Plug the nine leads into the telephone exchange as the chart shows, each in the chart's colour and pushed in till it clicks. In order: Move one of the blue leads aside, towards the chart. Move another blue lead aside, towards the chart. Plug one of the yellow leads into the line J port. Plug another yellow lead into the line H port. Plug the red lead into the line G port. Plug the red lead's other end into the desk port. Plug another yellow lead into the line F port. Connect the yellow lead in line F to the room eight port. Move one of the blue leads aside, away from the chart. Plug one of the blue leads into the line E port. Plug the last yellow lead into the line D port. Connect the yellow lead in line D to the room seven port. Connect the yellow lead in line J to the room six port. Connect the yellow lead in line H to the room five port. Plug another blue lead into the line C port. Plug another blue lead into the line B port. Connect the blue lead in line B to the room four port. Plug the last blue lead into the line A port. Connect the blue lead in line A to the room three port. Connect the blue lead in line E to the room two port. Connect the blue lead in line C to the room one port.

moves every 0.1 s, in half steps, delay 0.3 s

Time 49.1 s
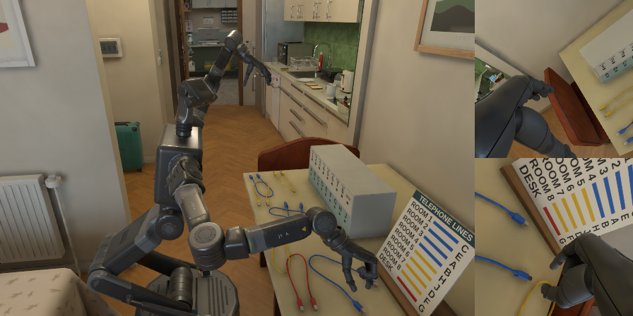C524 R575674412508591459598500518014t515526625i515567626m506544574r490540566l479539559e472639416 L517575631500600500401500490096t515512623i521394624m504394625r487393622l472396602e458584668

hold
Rl500500501
hold
R498496508500498500500
R497494533500494500500e502492499
R496492564500490500500
R497488599500482500500
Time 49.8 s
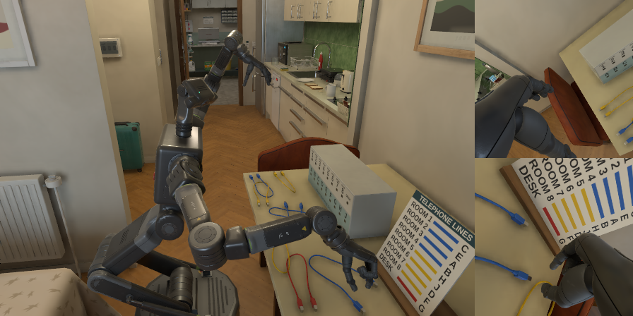C524 R575673412508591459598500518014t515527625i515567626m506544574r490540566l478539560e472640416 L517575631500600500401500490096t515512623i521394624m504394625r487393622l472396602e458584668

R498486626500472500500
R498486635500466500500
R496484636500462500500
R495472630500460500500
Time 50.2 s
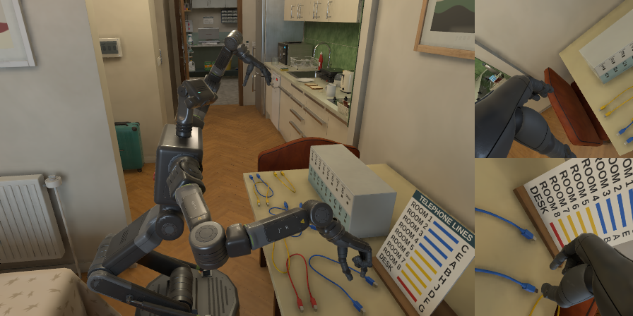C524 R575672425511591459597500526014t515527625i515567626m506544574r490540566l478539560e473639416 L517575631500600500401500490096t515512623i521394624m504394625r487393622l472396602e458585668

R495456625500460500500
R497438617500462500500
R496428616501464502500
R497432617501464502500
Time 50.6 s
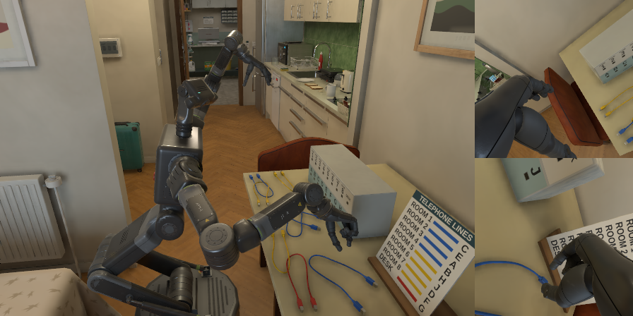C524 R575669454522590463586500551014t515527625i515567626m506544574r490540566l478539560e480643419 L517575631500600500401500490096t515512623i521394624m504394625r487393622l472396602e458585668

R496446620500464500500e568492550
R496466627500464500500
R495484630502466499500
R497516622502472499500
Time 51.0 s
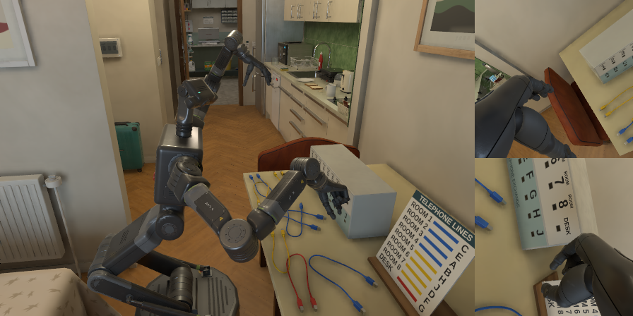C524 R575655479531591471569500573014t515527625i515567626m506544574r490540566l478539560e494644428 L517575631500600500401500490096t515512623i521394624m504394625r487393622l472396602e458585668

R499544607500480500500
R498578585
R497596563502496499500
R497582540
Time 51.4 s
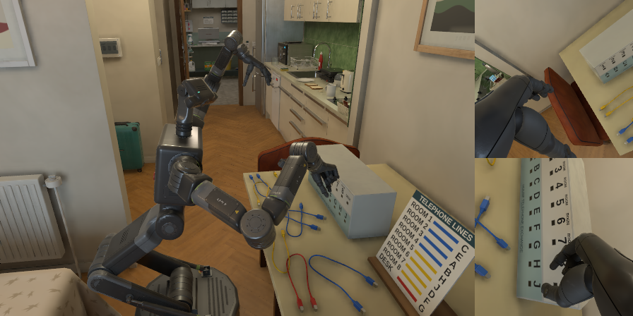C524 R575652507537590479549500587014t515527625i515567626m506544574r490540566l478539560e507645441 L517575631500600500401500490096t515512623i521394624m504394625r487393622l472396602e458584668

R498554526
R499524512
R497506504500500500500
hold
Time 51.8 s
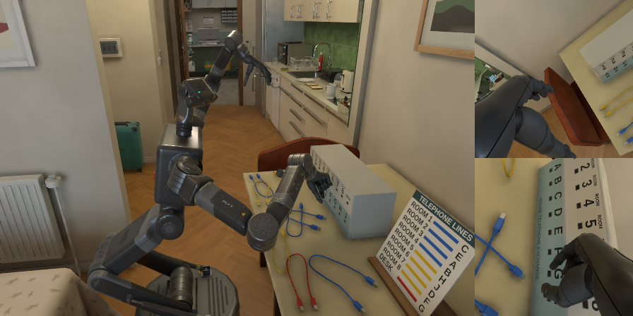C524 R575670522538591481545500590014t515527625i515567626m506544574r490540566l478539560e509654448 L517575631500600500401500490096t515512623i521394624m504394625r487393622l472396602e458584668

hold
hold
hold
R501498497
